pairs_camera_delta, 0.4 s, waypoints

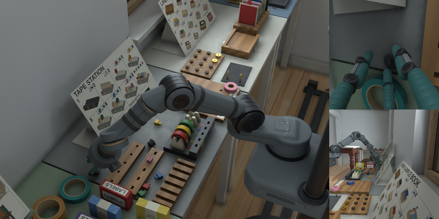R -256 207 1555, -35 40 85, 92 -1 38, 41. Base. Camera 1232, -1 -74 -67

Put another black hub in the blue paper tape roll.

position x=+0 y=+0 z=+0 grip=-12 | base forward=+0 left=+0 turn_left=+0.0
